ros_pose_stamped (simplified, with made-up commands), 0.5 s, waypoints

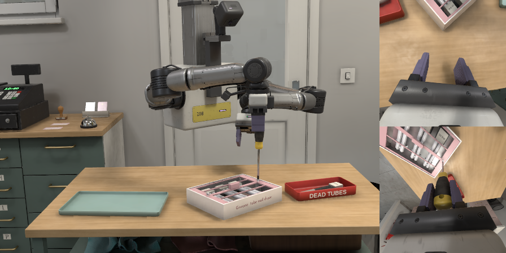R 654 -236 221, 0 0 -100, -75 66 0, 31. L 483 -132 126, 42 -49 -76, -76 -65 0, 56. Base. Camera 1675 -1148 496, -82 53 -19, 55 84 -3
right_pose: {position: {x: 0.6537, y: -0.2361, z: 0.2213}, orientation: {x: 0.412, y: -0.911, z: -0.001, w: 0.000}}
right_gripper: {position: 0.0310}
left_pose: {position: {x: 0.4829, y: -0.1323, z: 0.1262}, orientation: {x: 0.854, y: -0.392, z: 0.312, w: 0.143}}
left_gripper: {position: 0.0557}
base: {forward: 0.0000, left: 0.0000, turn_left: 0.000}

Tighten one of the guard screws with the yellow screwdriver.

right_pose: {position: {x: 0.6536, y: -0.2359, z: 0.2263}, orientation: {x: 0.452, y: -0.892, z: -0.001, w: 0.001}}
right_gripper: {position: 0.0215}
left_pose: {position: {x: 0.4827, y: -0.1323, z: 0.1261}, orientation: {x: 0.854, y: -0.392, z: 0.312, w: 0.143}}
base: {forward: -0.0001, left: 0.0000, turn_left: 0.000}
